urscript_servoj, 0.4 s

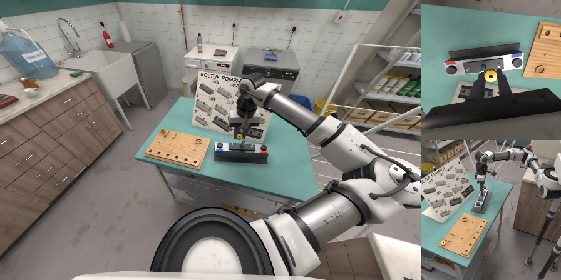R joints 74 96 -79 115 -79 97 -140, 658 -114 1026, 0 1 -100, -6 100 1, 25. Torso joints 673. Camera 248 2 1462, 66 1 -75, 2 -100 0
servoj([1.2850, 1.6750, -1.3776, 2.0133, -1.3865, 1.6947, -2.4494])
rq_move(197)
set_torso([0.673])

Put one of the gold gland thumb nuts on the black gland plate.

servoj([1.3735, 1.6275, -1.4157, 1.9373, -1.4555, 1.6937, -2.7363])
rq_move(255)
